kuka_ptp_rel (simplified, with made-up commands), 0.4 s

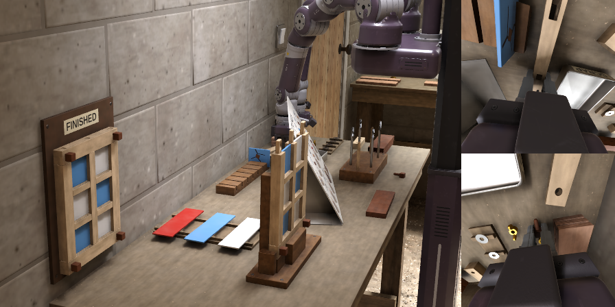R joints 17 87 14 71 -1 8 -107, 423 -300 19, -1 0 -100, 100 1 -1, 15. L joints -37 81 29 52 0 18 39, 389 -61 30, 0 0 -100, 3 -100 0, 22. Torso joints 940. Base. Camera -288 2177 710, 35 -90 -27, -93 -37 1

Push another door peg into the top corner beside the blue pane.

R: PTP_REL {A1 0.15, A2 -18.74, A3 4.82, A4 17.40, A5 1.59, A6 -3.85, A7 14.55}
R: GRIP(0.4)
L: PTP_REL {A1 0.29, A2 -22.95, A3 6.60, A4 17.78, A5 0.01, A6 -1.45, A7 -0.30}
L: GRIP(13.5)
